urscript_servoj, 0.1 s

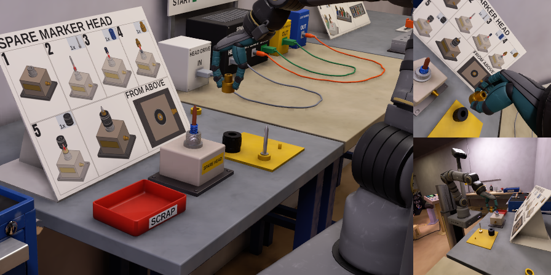R joints -77 -24 -89 106 -14 40 -19, 478 -130 161, 0 0 -100, 99 12 0, 18, tips 12 22 105, 20 52 106, 5 52 105. Torso joints 516. Base. Camera -310 904 536, 59 -73 -36, -77 -64 5
servoj([-1.3419, -0.4271, -1.5532, 1.8509, -0.2359, 0.7012, -0.3321])
rq_move(199)
set_thumb([0.012, 0.022, 0.105])
set_index([0.020, 0.052, 0.106])
set_middle([0.005, 0.052, 0.105])
set_torso([0.516])
set_base([0.000, 0.000, 0.0000])

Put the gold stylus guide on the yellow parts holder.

servoj([-1.5060, -0.5727, -1.7930, 1.7601, -0.3285, 0.6788, -0.4182])
rq_move(246)
set_thumb([0.014, 0.035, 0.102])
set_index([0.019, 0.044, 0.104])
set_middle([0.005, 0.047, 0.103])
